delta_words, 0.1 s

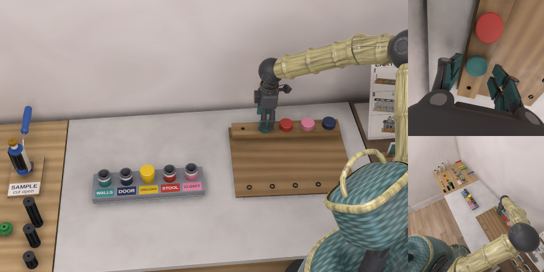R 219 1459 1376, -1 100 0, 5 0 -100, 66. Base. Camera 1551, 0 75 66, 100 0 0

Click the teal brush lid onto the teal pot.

R right 1 down 18 near 1 tipaway 0 B500500500
